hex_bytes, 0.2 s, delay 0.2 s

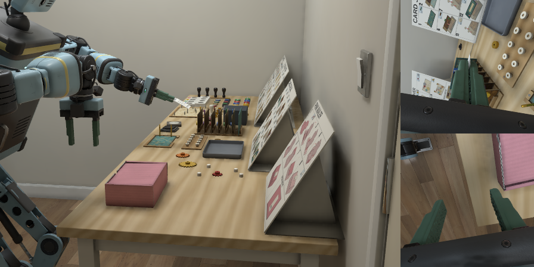R -330 360 1355, 0 100 -1, 99 0 -14, 61. L -119 350 1994, 93 34 -12, -34 94 4, 0. Base. Camera 533, 0 24 97, 100 0 0

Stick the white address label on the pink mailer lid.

80080080080080080071E800800800800800800FFF7E06917FF
